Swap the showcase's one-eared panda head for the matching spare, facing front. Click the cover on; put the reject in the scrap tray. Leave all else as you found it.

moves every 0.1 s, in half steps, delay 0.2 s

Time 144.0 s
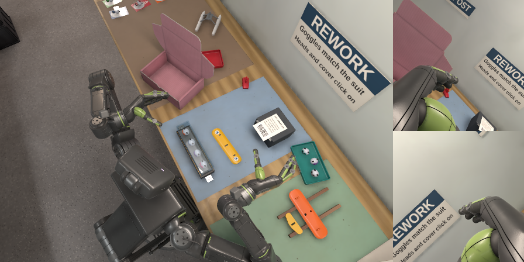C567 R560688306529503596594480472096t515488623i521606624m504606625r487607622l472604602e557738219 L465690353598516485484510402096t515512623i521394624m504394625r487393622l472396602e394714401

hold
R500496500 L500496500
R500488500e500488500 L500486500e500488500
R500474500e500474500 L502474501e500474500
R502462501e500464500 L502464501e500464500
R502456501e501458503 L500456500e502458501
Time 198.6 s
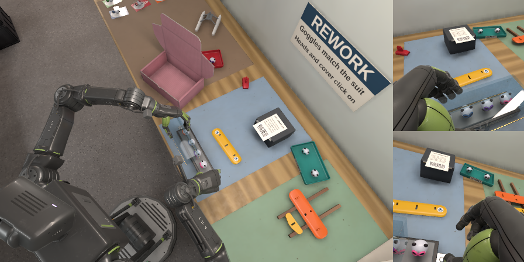C567 R509724296500593537598493518026t515519624i515575625m507543574r490541566l478539559e515707207 L484718341526583451410502456054t515489624i521419625m504419625r488420621l473402606e379700369

R504494482 L526564485
L503562497
R495496503498500499500 L494546500
L496532501e496514501
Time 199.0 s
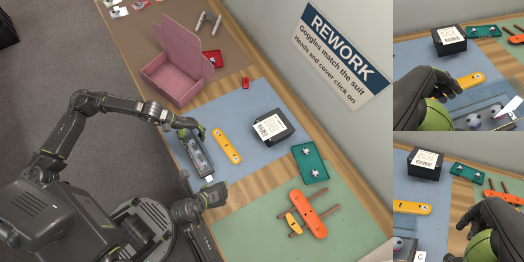C567 R512723289500593536598493518026t515519624i515575625m507543574r490541566l478539559e514707201 L494731336525584452410502457054t515489624i521419625m504419625r488420621l473402606e386705367

L496516499e500504500
hold
hold
hold
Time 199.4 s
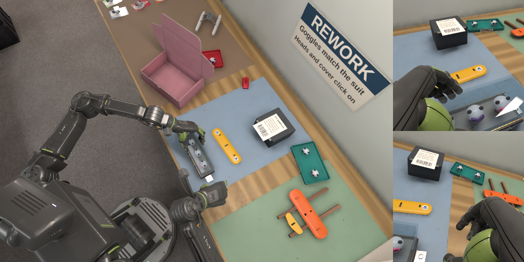C567 R512723289500593536598493518026t515519624i515575625m507543574r490541566l478539559e514706201 L494736336526584452410502457054t515489624i521419625m504419625r488420621l473402606e385707367

hold
hold
R496498501
R493498502 L495496503
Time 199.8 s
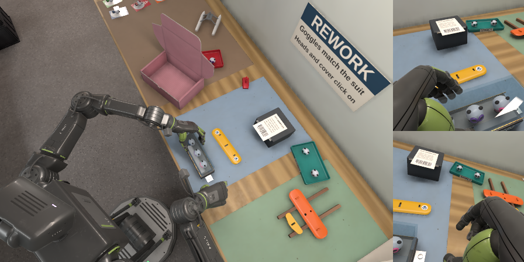C567 R512723289500593536598493518026t515519624i515575625m507543574r490541566l478539559e514707201 L494736336526584452410502457054t515489624i521419625m504419625r488420621l473402606e385707367

hold
hold
hold
L497502501501500498500
L497506501501500496500
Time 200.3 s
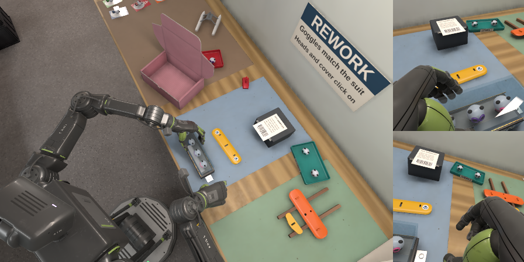C567 R512723290500593536598493518026t515519624i515575625m507543574r490541566l478539559e514707201 L493736336526584452410502457054t515489624i521419625m504419625r488420621l473402606e385707367

L497508501
L496510499
L496514499
L496514499
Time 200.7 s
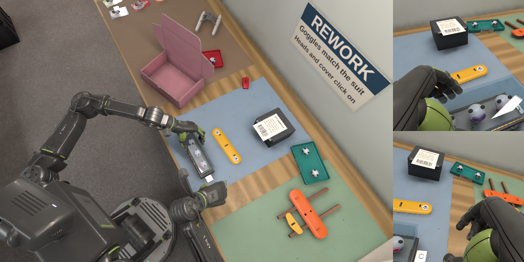C567 R512723290500593536598493518026t515519624i515575625m507543574r490541566l478539559e514707201 L494738337527584452410504457054t515489624i521419625m504419625r488420621l473402606e385708368

hold
L498508499
L498508499
R497498501 Lt500457488r500505500
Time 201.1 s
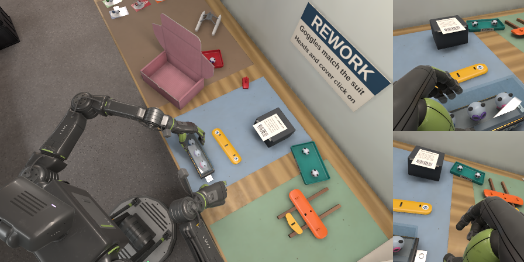C567 R512723290500593536598493518026t515519624i515575625m507543574r490541566l478539559e514707201 L494739337527583452410505457054t516489624i521419625m504419625r488420621l473402606e385709368

hold
L496516499
L496524499
L496534499
L498542499
L499542497t502457488
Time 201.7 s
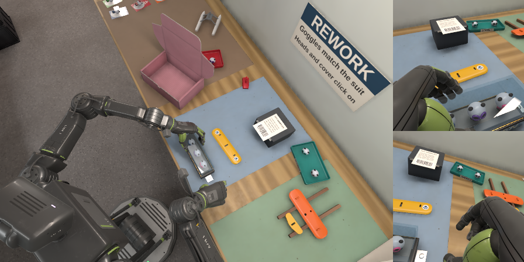C567 R511723290500593536598493518026t515519624i515575625m507543574r490541566l478539559e514707202 L494739337528583452410505457054t516489624i521419625m504419625r488420621l473402606e384710368

L499538497
L499526497
L499512497
L499502497
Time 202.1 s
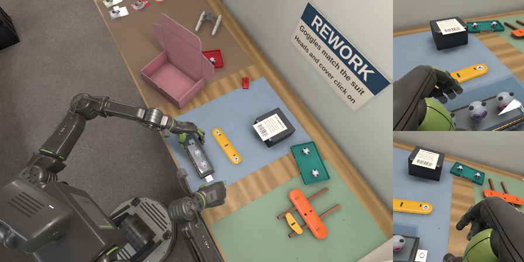C567 R511723290500593536598493518026t515519624i515575625m507543574r490541566l478539559e514707202 L493740337529583452410506457054t518489624i522419625m505420625r488420621l473402606e384710368

L497494497
L497492497
hold
hold
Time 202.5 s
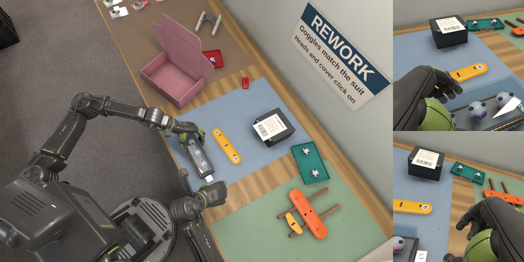C567 R512723290500593536598493518026t515519624i515575625m507543574r490541566l478539559e514707202 L494739337527584452410504457054t516489624i521419625m504419625r487420621l473402606e385709368

L496498499t502477497i500512499m500507499r500503500
L498502499t501500500i500501500m500501500r500501500
Lt500502500i500498500m500498500r500498500l500498499
Lt500503500i500496500m500496500r500496500l500497498
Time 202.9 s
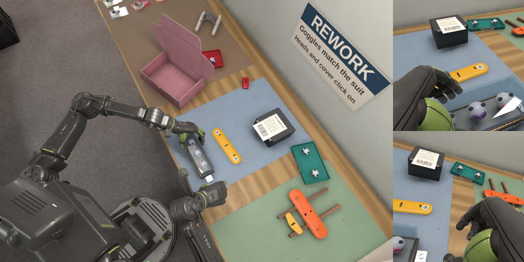C567 R512723290500593536598493518026t515519624i515575625m507543574r490541566l478539559e514706202 L494739337527584452410504457056t516490624i521419625m504419626r487420622l473402606e385709368

Lt500510499i500490500m500490500r500489500l500495497
L496498499t499514499i500485500m500486500r500486500l499495498
L496486499t499509500i500491500m500491500r500490500l500498499
L496474501t499502501l500499500
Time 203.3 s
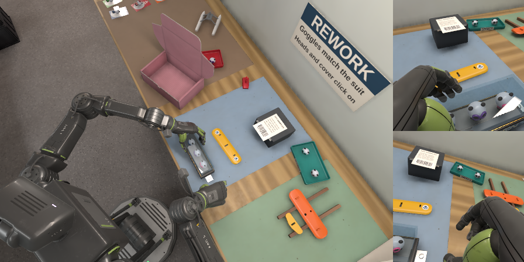C567 R512723290500593536598493518026t515519624i515575625m507543574r490541566l478539559e514707202 L494740337527584452410504457071t516497624i521411625m504412626r487412622l473398603e385709368

L496462501i500501500l500499500
L493454502t500498500l500501501
L477442513l500504502
L456440532t500499500l500505503
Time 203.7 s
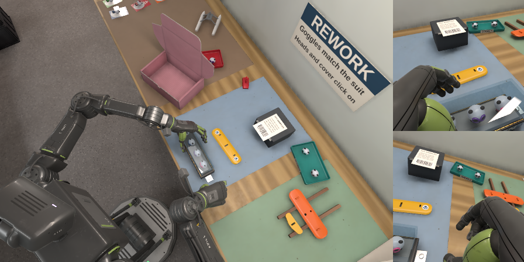C567 R512723290500593536598493518026t515519624i515575625m507543574r490541566l478539559e514707202 L493734337527584452410504457082t515503625i521405625m504405626r487405622l472396603e385706368

L434450546l500505503
R496496501 L419466553
L416474554
L424476551e427492509
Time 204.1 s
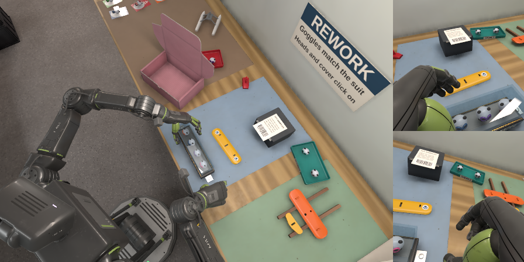C567 R512723290500593536598493518026t515519624i515575625m507543574r490541566l478539559e514706202 L481722345527583452410504456081t515501625i521405625m504405626r487405622l472404606e372703371

Re501496498 L443482538e446496505
L463488523
L482494509
hold
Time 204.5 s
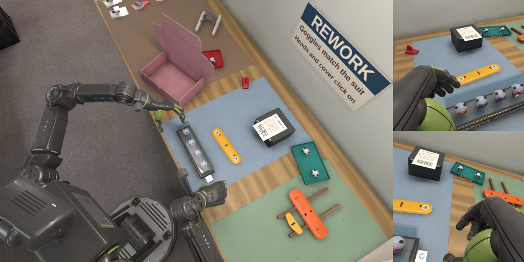C567 R512722290500593536598493518026t515519624i515575625m507543574r490541566l478539559e514706201 L468718354527583452410505456081t515501625i521405625m504405626r487405622l473405607e360702373

hold
hold
hold
hold
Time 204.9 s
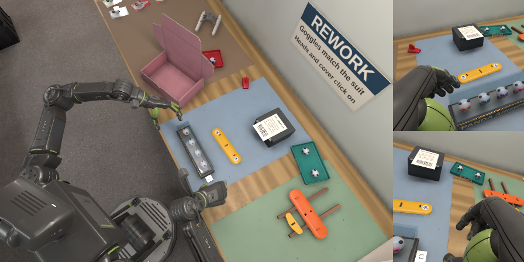C567 R512723290500593536598493518026t515519624i515575625m507543574r490541566l478539559e514706201 L468718354527583452410504457081t515501625i521405625m504405626r487405622l473405607e360702373

hold
L499498497
hold
hold
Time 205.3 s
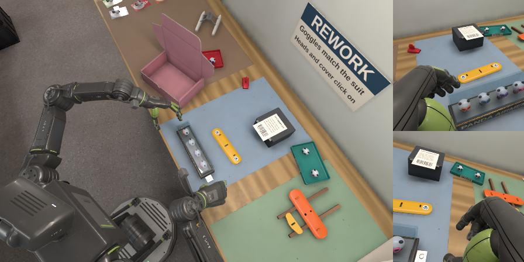C567 R512723290500593536598493518026t515519624i515575625m507543574r490541566l478539559e514706201 L468718354527583452410504457081t515501625i521405625m504405626r487405622l473405607e360702373

hold
hold
hold
hold
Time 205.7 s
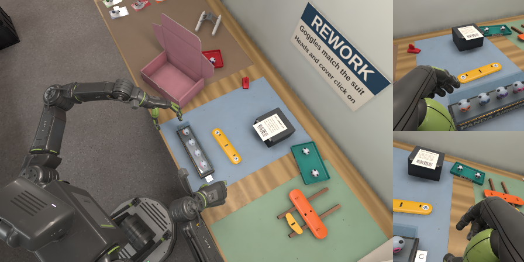C567 R512723290500593536598493518026t515519624i515575625m507543574r490541566l478539559e514706201 L468718354527583452410504457081t515501625i521405625m504405626r487405622l473405607e360702373

done
